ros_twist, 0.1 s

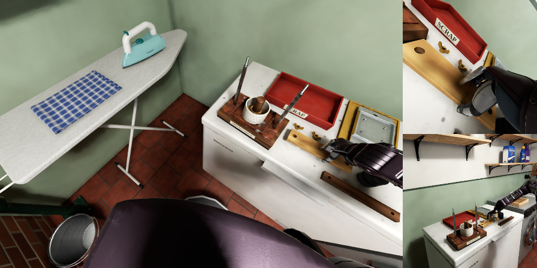R 440 -380 33, 0 0 -100, 94 -33 0, 50, tips 13 9 104, 18 72 105, 4 72 105, -11 72 102, -23 68 92. Base. Head 15 60. Camera 114 14 553, 47 13 -87, 27 -96 0

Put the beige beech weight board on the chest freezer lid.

twist: {linear: {x: 0.002, y: 0.000, z: -0.051}, angular: {x: 0.00, y: 0.00, z: 0.00}}
gripper: {position: 0.035}
thumb: {thumb_x: 0.001, thumb_y: -0.036, thumb_z: 0.020}
index: {index_x: 0.001, index_y: 0.024, index_z: 0.008}
middle: {middle_x: 0.004, middle_y: 0.012, middle_z: 0.003}
ring: {ring_x: -0.005, ring_y: 0.011, ring_z: 0.002}
little: {little_x: 0.000, little_y: -0.012, little_z: -0.001}
cmd_vel: {linear: {x: 0.000, y: 0.000}, angular: {z: 0.00}}
head: {pan: 0.00, tilt: 0.00}
